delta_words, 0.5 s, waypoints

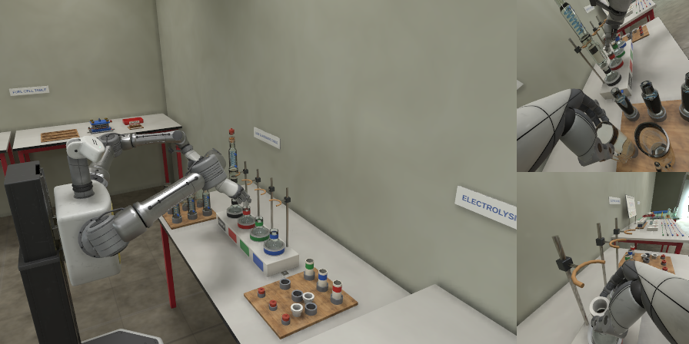R -73 730 1622, 49 77 41, 65 -1 -76, 21, tips 14 23 134, 16 72 135, 7 48 68, -11 47 60. L -335 751 1943, 0 100 0, -89 0 45, 37, tips 14 -23 134, 26 -76 135, 7 -77 135, -11 -43 68. Base. Camera 924, -1 35 94, 100 2 0

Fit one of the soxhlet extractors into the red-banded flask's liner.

R down 21 tipaway 1 close 15t505519496i503482495m500500500r500500500 L up 1 close 15t502480496i499510498m500511497r500499494 B500500500
